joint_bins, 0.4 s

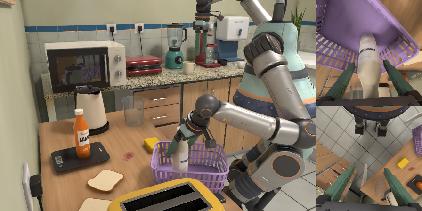R joints 139 10 -111 96 -42 79 -108, 348 0 382, 0 0 -100, 0 100 0, 80. L joints -40 27 55 124 71 -87 -43, 249 448 110, 46 -21 -86, 41 91 0, 77. Torso joints 319. Camera -65 1162 561, 45 -82 -35, -88 -48 0

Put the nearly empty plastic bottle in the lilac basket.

128 128 128 128 128 128 128 255 120 134 158 138 151 109 134 254 128
